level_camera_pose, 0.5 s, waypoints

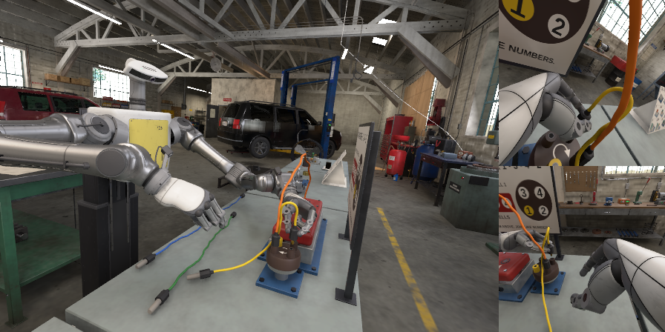R -72 249 561, 38 80 46, 84 -10 -53, 22, tips 14 24 134, 16 78 135, 7 47 80, -11 44 71. L 146 288 632, -40 45 -80, -90 0 44, 5, tips 16 -37 134, 17 -68 135, 7 -48 68, -11 -46 60. Base. Camera 461, 1 18 98, 100 -8 0
R482562390538580546584490447022t500500500i500500500m500500500r500500500 L537572408460545420410500544005t500500500i500500500m500500500r500500500 B500500500

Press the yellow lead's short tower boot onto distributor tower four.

L536575408461545420410501544000t507470487i505531486m500501501r500501501
